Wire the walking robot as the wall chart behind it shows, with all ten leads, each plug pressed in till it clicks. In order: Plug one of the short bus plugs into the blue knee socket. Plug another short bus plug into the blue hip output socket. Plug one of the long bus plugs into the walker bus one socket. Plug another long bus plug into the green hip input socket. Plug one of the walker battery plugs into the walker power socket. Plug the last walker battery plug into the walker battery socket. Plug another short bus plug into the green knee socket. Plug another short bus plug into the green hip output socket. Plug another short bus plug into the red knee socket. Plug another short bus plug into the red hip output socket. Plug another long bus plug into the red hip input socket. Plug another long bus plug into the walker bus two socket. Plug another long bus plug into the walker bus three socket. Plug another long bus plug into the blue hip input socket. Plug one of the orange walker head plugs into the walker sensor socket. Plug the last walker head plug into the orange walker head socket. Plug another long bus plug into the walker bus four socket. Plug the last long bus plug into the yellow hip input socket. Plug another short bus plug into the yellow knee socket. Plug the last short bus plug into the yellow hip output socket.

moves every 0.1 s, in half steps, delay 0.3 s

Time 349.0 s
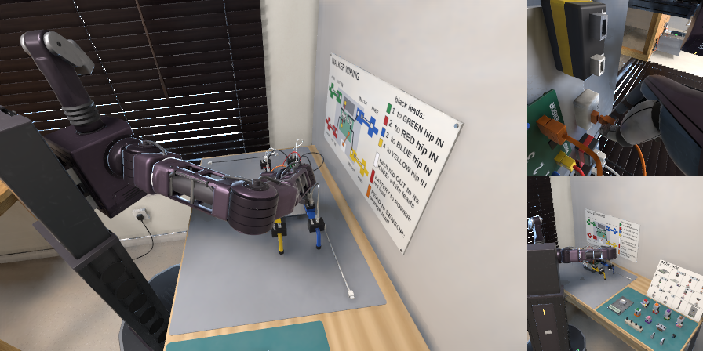C537 R493633413495555584402513485000t515530605i514547606m505537553r492536547l482535543e488578329

hold
hold
R501498502499502504500
R501498502499506511500
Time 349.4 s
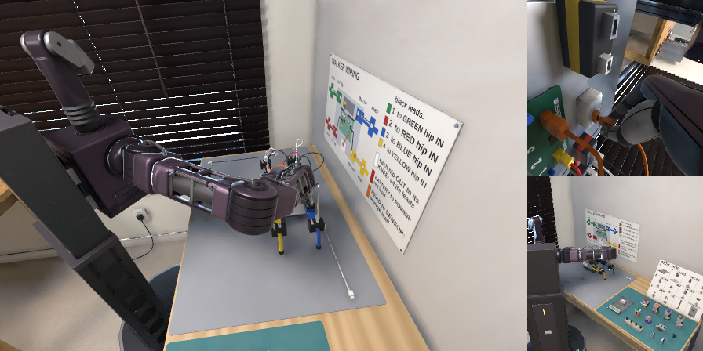C537 R493633413494552585403517483000t513530605i514547606m505537553r492536547l482535543e487578329

R501500502500510515500
R498500501500512516500
R498500501500510515500
R498500501501506512500
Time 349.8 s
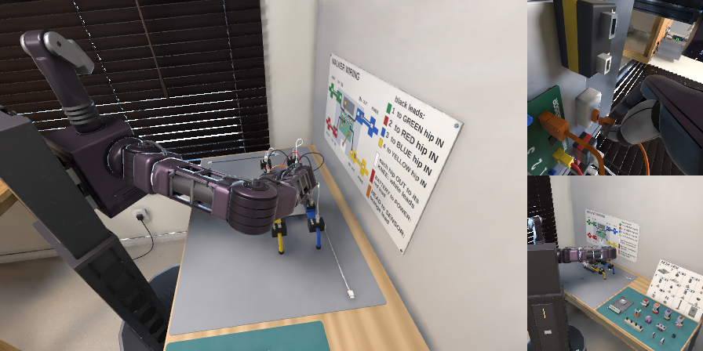C537 R494633413494552585402512485000t513530605i514547606m505537553r492536547l482535543e488578329

hold
hold
hold
R498502501
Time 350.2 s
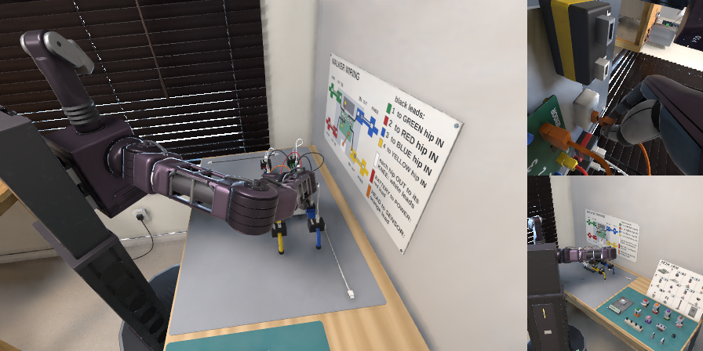C537 R493633413494551586400504491000t513530605i514547606m505537553r492536547l482535543e487579329

R498504501499502502500
R498506501499504511500
R500508500499506519500
R500508500498506525500
R501508502497506528500
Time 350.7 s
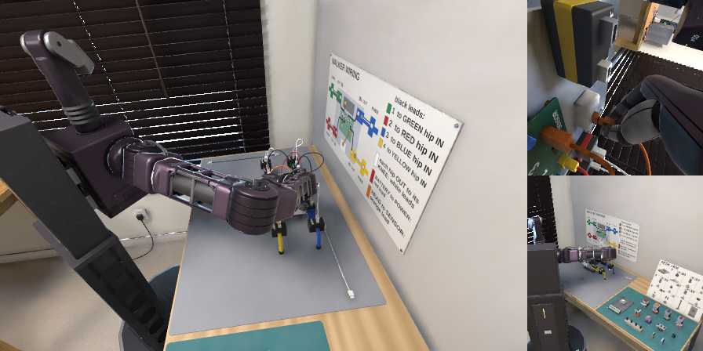C537 R493634413494551586400501492000t513530605i514547606m505537553r492536547l482535543e488579329

R501506502497504519500t504511496
hold
hold
R500506500499504511500
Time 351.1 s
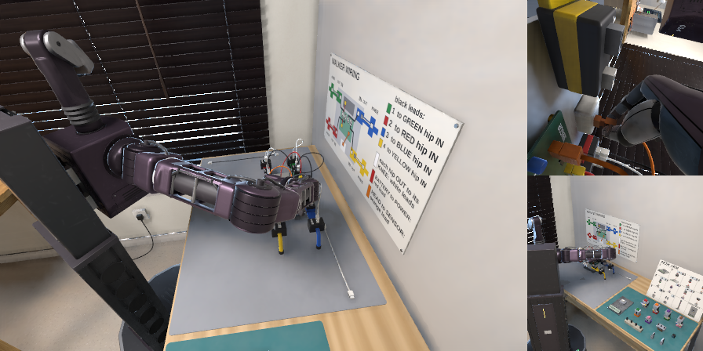C537 R493635413489550586401486496000t511531605i514547606m505537553r492536547l482535543e489581331

R500508500499506519500
R500508500498504515500
hold
Rt507510497
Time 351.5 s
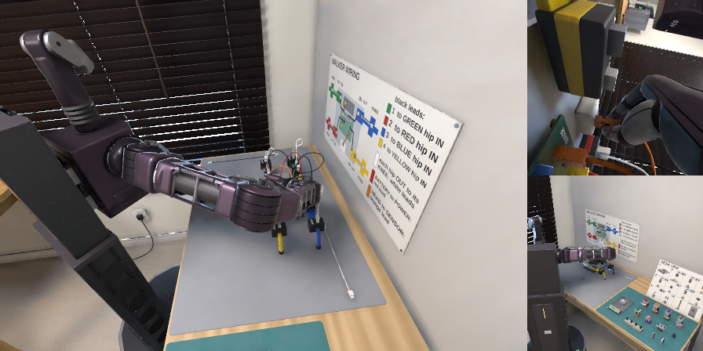C537 R493635413488550586402480497000t511531604i514547606m505537553r492536547l482535543e489581332

hold
hold
R499506498498502507500t508516494i503482492
R499510498497506521500t509520492i504478490
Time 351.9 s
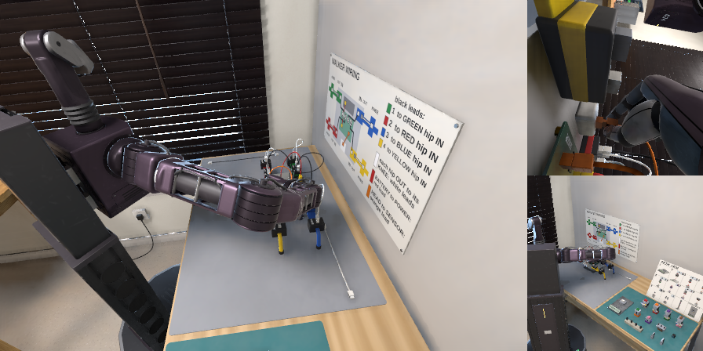C537 R493635413486550586404473499000t510531604i514547606m505537553r492536547l482535543e490582333

R500512500496508532500
R499516498497508534500t510520491
R499514498497506526500
hold
R498508501
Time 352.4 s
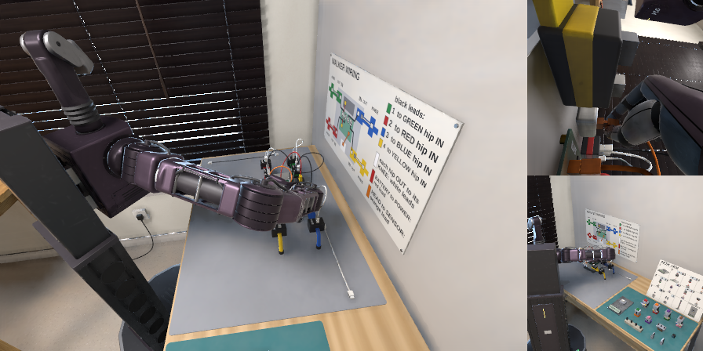C537 R494636413482548586409459503000t509532604i513547606m505537553r492536547l482535543e490584335

R498508501499500502500
Rt512519492
hold
hold
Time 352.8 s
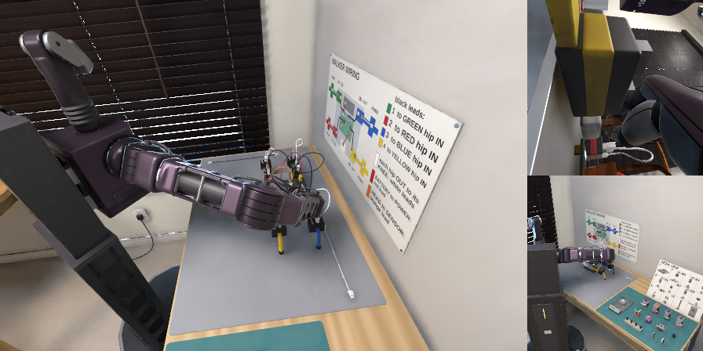C537 R494636413480547586412452505000t509533603i513547606m505537553r492536547l482535543e491585336

R498506501
R498502501t512517493i504480491
Rt506508498i502491497
R498502501t500499500i500501500
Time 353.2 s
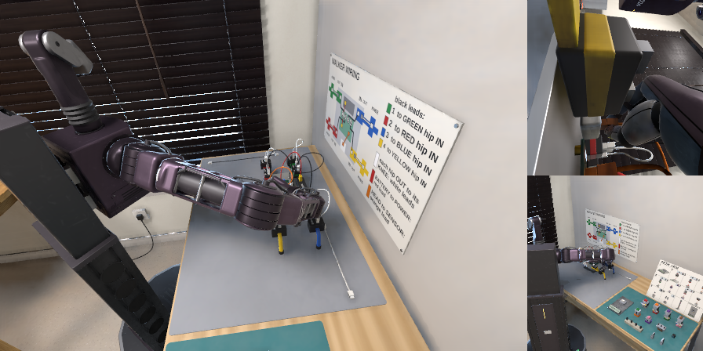C537 R494636413479547586413451506000t509533603i513547606m505537553r492536547l482535543e491585336

Rt500498500i500503500
Rt500496500i499504500
Rt502494500i499505499m500499502r500500501l500500501
Rt503495500m500500504r500498505l500499503
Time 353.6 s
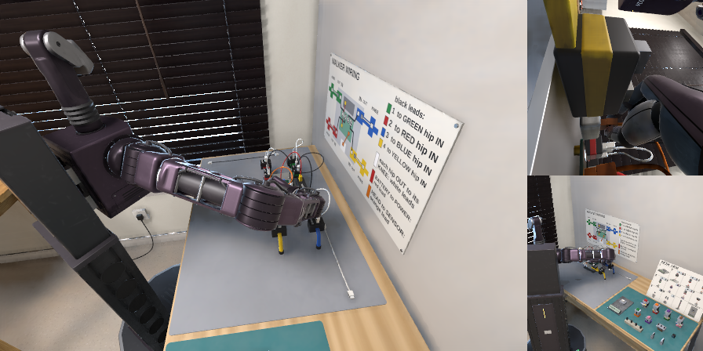C537 R494636412479547586413451506000t508531604i514549606m505537553r492536547l482535543e491585336

Rt503498501i500501500m500500503r500499504l501497504
Rm500500506r500498505l501498504
Ri500499500r500499504l500500503
Rt501500500m500500504r500499503l500500502
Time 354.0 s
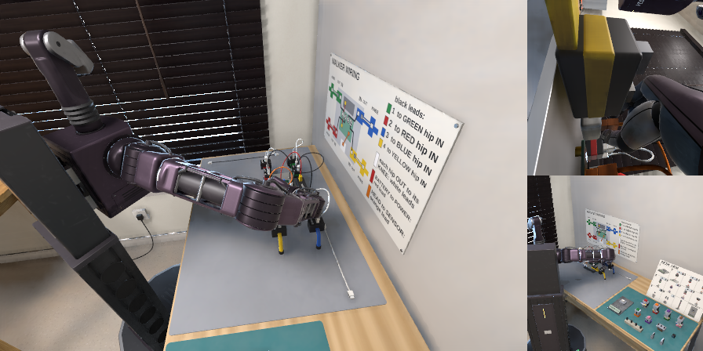C537 R494637412479547586413451506007t511525604i513554605m506537556r492535551l482534546e491585336

hold
Rm500500502r500500501l500500501
Rt502500500l500500501
R500498500499500498500r500500501
R499496498500498494500
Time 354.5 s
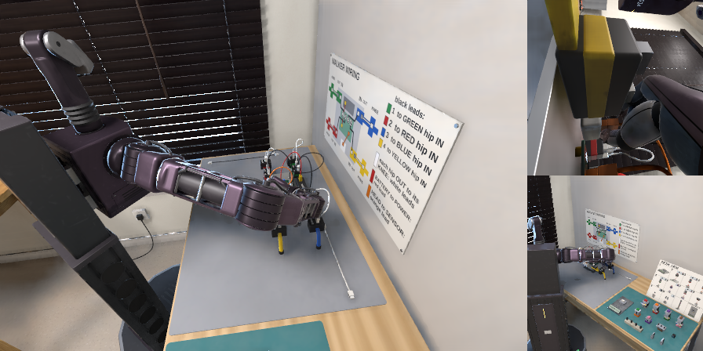C537 R494637412479547586413451506006t512525604i513553606m506537562r492534555l482533549e491585336

R500494494500496485500
R501490489502494475500t501501500
R501486487503492466500
R500482485504490462500t499500500
R500484485502490462500
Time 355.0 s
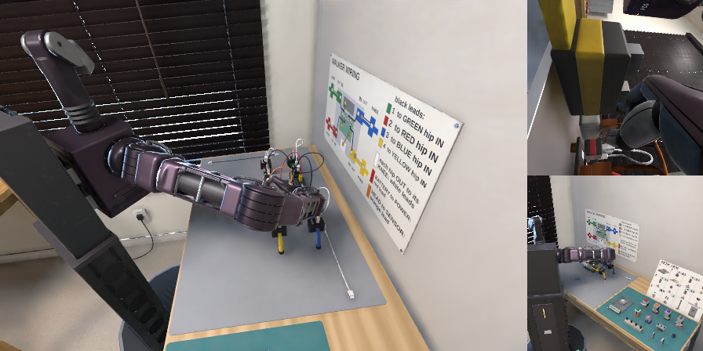C537 R494636411482549585409460503006t513526605i513553606m506537563r492534555l482533550e490583334

R499488490501492473500
R500492494502496483500
hold
hold
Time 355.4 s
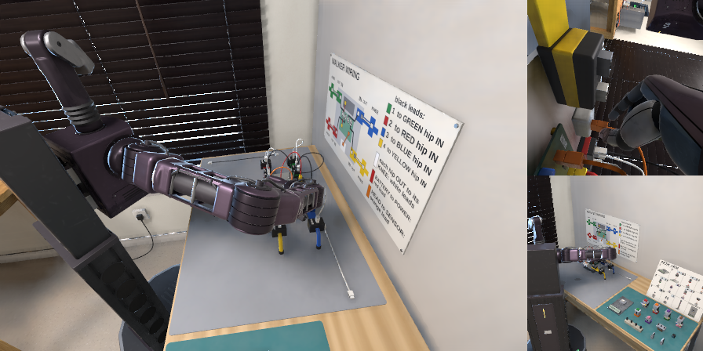C537 R495633408488551585402481497006t513526604i513553606m506537563r492534556l482533550e488580330

hold
R498498501
R498490501e500492500
R498478501e500478500
R499464502e501464502
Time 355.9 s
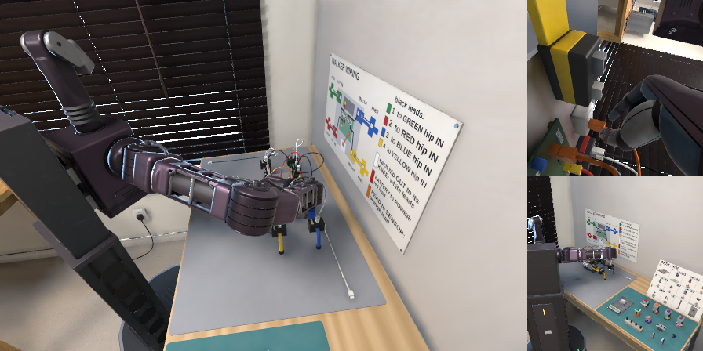C537 R495632408489550586401486496006t513526605i513553606m506537563r492534556l482533550e487579328

R499452502e500456500
R498444501e499452496
R498450501e499456496
R498454501e499458498
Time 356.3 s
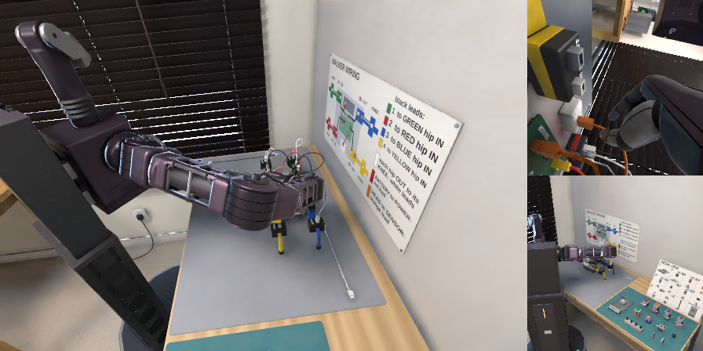C537 R495625408489550586401486496006t513526605i513553606m506537563r492534556l482533550e487572328

R499460502e501460502
R498458501e500458500
R498458501e500458500
R498458501e500460500
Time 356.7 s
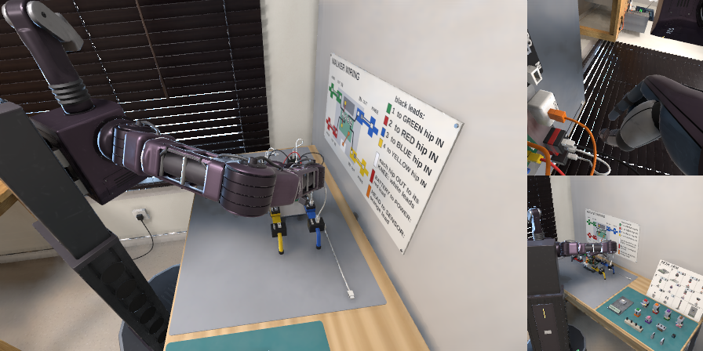C537 R495617408489550586401486496006t513526605i513553606m506537563r492534556l482533550e487566328

R499458502e500460500
R499460502e501460502
R499458502e501458502
R498458501e501458502
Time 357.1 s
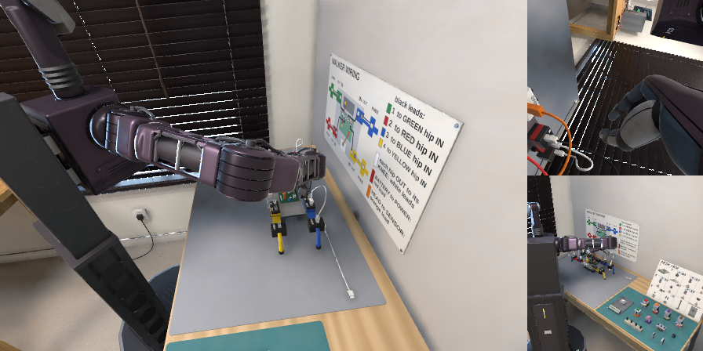C537 R495607408489550586401486496006t513526605i513553606m506537563r492534556l482533550e487555328

R498460501e501460502
R498472501e503464503
R499486502e503478505
hold
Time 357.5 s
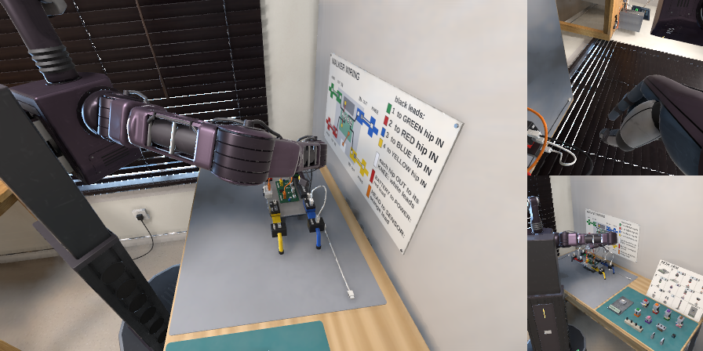C537 R495600408489550586401486496006t513526605i513553606m506537563r492534556l482533550e487549328

hold
R498498501499500498500
hold
hold
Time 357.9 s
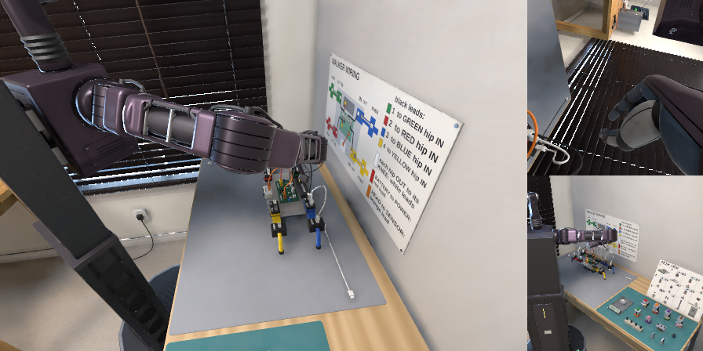C537 R495598408489550586401486496006t513526605i513553606m506537563r492534556l482533550e487544329

R490504511497502503500t500495500i500505500
R480512524492506508500
R464524545485510514500
R453534562480514520500
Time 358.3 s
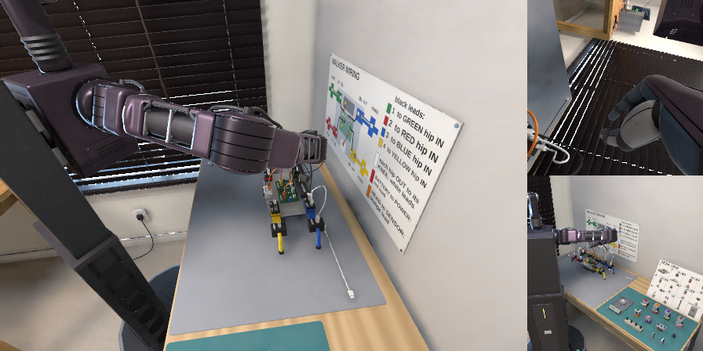C537 R495597408490551586401486496006t513526605i513553606m506537563r492534556l482533550e487544328

R442544576478518525500
R439546581476520525500
R437548581474522526500e521528556
R437548581474522526500e519532561
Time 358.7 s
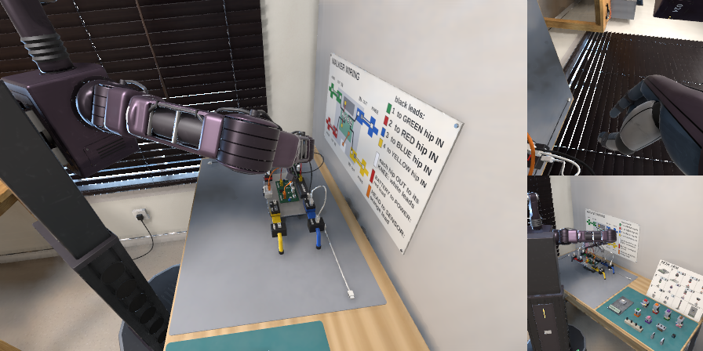C537 R487603417490559580403476506013t512521604i513558606m506537563r492534556l482533550e489546332

R437546581476520525500e516538566
R436546579476520527500e513540571
R440544578474522528500
R448542576474522526500
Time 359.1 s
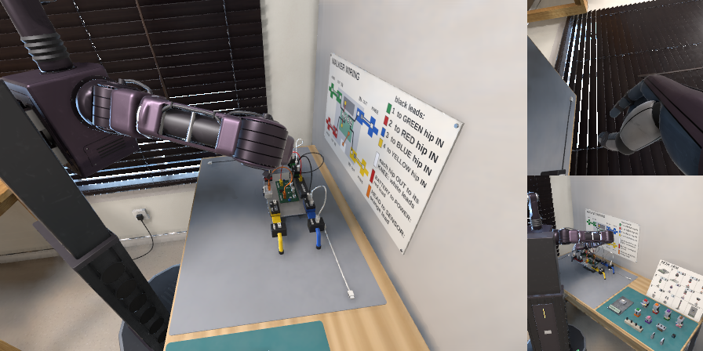C537 R473615435489571569413460527013t512521604i513558606m506537563r492534556l482533550e494555346

R453540573474520526500
R460538569476520525500
R465534563476522525500
R467534561476522525500
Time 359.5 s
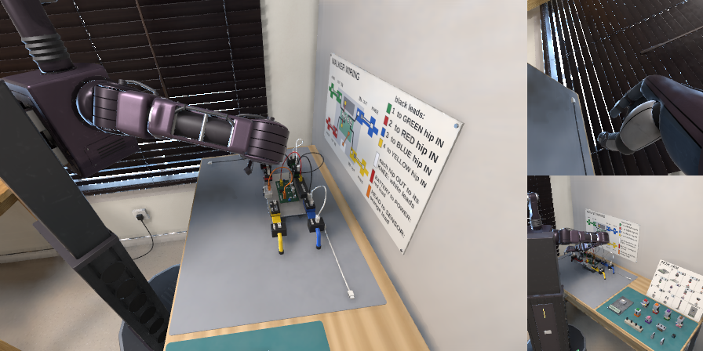C537 R463623449484579559425452545013t512521604i513558606m506537563r492534556l482533550e495561358

R468532558476520525500
R467530556476520525500
R470526550476520525500
R470524543474522526500
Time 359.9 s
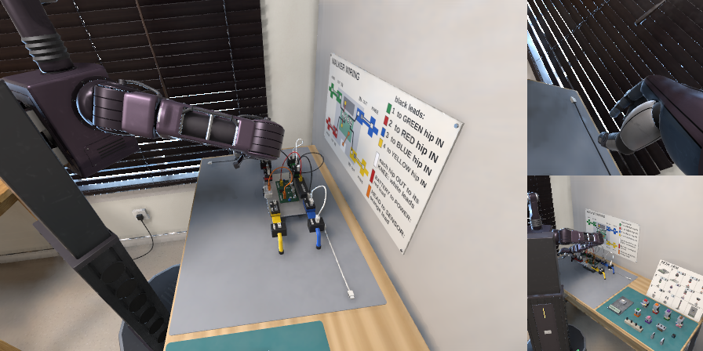C537 R456630461477585547441449563013t512521604i513558606m506537563r492534556l482533550e493567372

R471520539476522525500
R471520537476520525500
R470520535476520525500
R471518537476520525500
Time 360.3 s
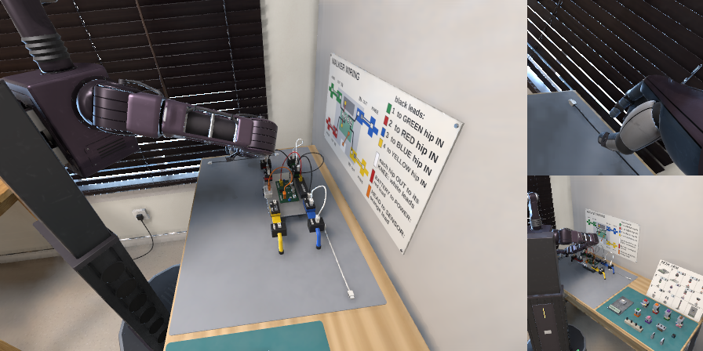C537 R450636471466587535461453579013t512521604i513558606m506537563r492534556l482533550e490571384

R471520537476520525500
R471520537476520525500
R470522535474520526500
R472520534476520525500
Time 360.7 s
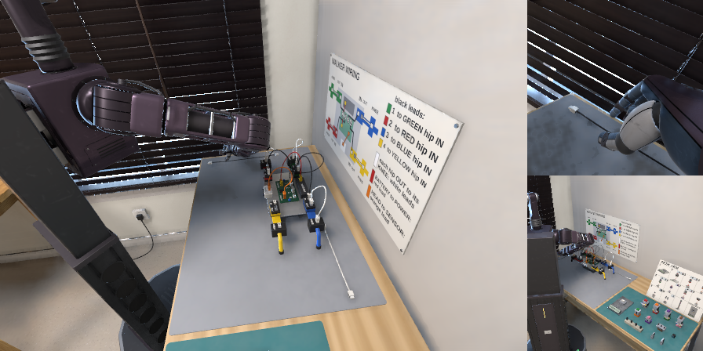C537 R443641479453585525483464592013t512521604i513558606m506537563r492534556l482533550e485574396

R472520534476522525500
R470522535476522525500
R470522533475520523500
R469524531477518523500
